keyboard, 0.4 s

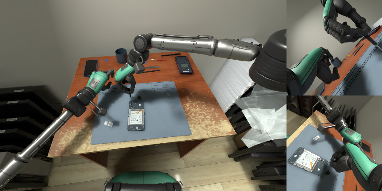R -63 409 333, 18 98 -10, -98 18 2, 0, tips 16 37 124, 21 50 122, 4 48 119, -9 33 67, -19 34 62. L -160 433 430, 24 63 73, -37 76 -53, 10, tips 17 -29 107, 18 -65 108, 7 -44 74, -10 -41 65, -21 -40 59. Base. Head 0 44. Camera 1258, 0 80 60, 100 0 0

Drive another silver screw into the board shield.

R> d2 s1 q44 L> x1
